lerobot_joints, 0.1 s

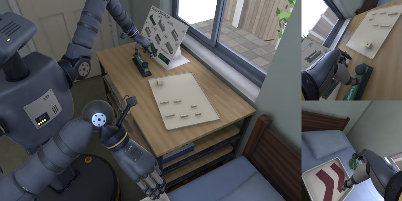R joints 98 18 -68 84 61 -98 59, 610 -37 309, 0 0 -100, 100 0 0, 96, tips 15 -12 123, 21 106 124, 4 106 125, -13 107 122, -28 104 102. L joints 2 138 -102 99 60 50 56, 107 689 131, 0 0 -100, -94 -33 0, 49, tips 15 -3 125, 15 -91 126, 6 -43 74, -10 -40 66, -21 -39 59. Torso joints 602. Base. Camera 806 -273 880, -41 60 -69, 84 54 -3
{"right_j1.pos": 98.0, "right_j2.pos": 17.7, "right_j3.pos": -68.4, "right_j4.pos": 84.1, "right_j5.pos": 61.1, "right_j6.pos": -97.9, "right_j7.pos": 59.0, "right_grip.pos": 100, "right_thumb_x.pos": 14.9, "right_thumb_y.pos": -12.0, "right_thumb_z.pos": 123.1, "right_index_x.pos": 21.1, "right_index_y.pos": 105.6, "right_index_z.pos": 124.2, "right_middle_x.pos": 3.9, "right_middle_y.pos": 106.3, "right_middle_z.pos": 125.3, "right_ring_x.pos": -12.5, "right_ring_y.pos": 106.7, "right_ring_z.pos": 121.6, "right_little_x.pos": -28.1, "right_little_y.pos": 104.3, "right_little_z.pos": 102.2, "left_j1.pos": 2.5, "left_j2.pos": 137.6, "left_j3.pos": -101.8, "left_j4.pos": 98.7, "left_j5.pos": 60.5, "left_j6.pos": 50.1, "left_j7.pos": 55.5, "left_grip.pos": 52, "left_thumb_x.pos": 15.2, "left_thumb_y.pos": -2.6, "left_thumb_z.pos": 124.6, "left_index_x.pos": 15.1, "left_index_y.pos": -90.7, "left_index_z.pos": 125.8, "left_middle_x.pos": 6.0, "left_middle_y.pos": -43.4, "left_middle_z.pos": 74.0, "left_ring_x.pos": -9.7, "left_ring_y.pos": -39.8, "left_ring_z.pos": 65.6, "left_little_x.pos": -20.9, "left_little_y.pos": -38.7, "left_little_z.pos": 59.2, "t1.pos": 602.0, "forward.pos": 0.0, "left.pos": 0.0, "turn_left.pos": 0.0}

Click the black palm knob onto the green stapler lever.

{"right_j1.pos": 97.9, "right_j2.pos": 17.8, "right_j3.pos": -68.3, "right_j4.pos": 84.1, "right_j5.pos": 61.1, "right_j6.pos": -97.9, "right_j7.pos": 59.0, "right_grip.pos": 100, "right_thumb_x.pos": 14.9, "right_thumb_y.pos": -12.0, "right_thumb_z.pos": 123.1, "right_index_x.pos": 21.1, "right_index_y.pos": 105.6, "right_index_z.pos": 124.3, "right_middle_x.pos": 3.9, "right_middle_y.pos": 106.3, "right_middle_z.pos": 125.3, "right_ring_x.pos": -12.6, "right_ring_y.pos": 106.7, "right_ring_z.pos": 121.6, "right_little_x.pos": -28.2, "right_little_y.pos": 104.3, "right_little_z.pos": 102.2, "left_j1.pos": 1.2, "left_j2.pos": 143.2, "left_j3.pos": -103.0, "left_j4.pos": 101.1, "left_j5.pos": 58.3, "left_j6.pos": 53.5, "left_j7.pos": 58.0, "left_grip.pos": 51, "left_thumb_x.pos": 16.1, "left_thumb_y.pos": -2.9, "left_thumb_z.pos": 124.5, "left_index_x.pos": 15.7, "left_index_y.pos": -90.6, "left_index_z.pos": 125.7, "left_middle_x.pos": 5.8, "left_middle_y.pos": -43.5, "left_middle_z.pos": 73.7, "left_ring_x.pos": -9.7, "left_ring_y.pos": -39.6, "left_ring_z.pos": 65.9, "left_little_x.pos": -20.6, "left_little_y.pos": -38.7, "left_little_z.pos": 59.3, "t1.pos": 602.1, "forward.pos": 0.0, "left.pos": 0.0, "turn_left.pos": 0.0}
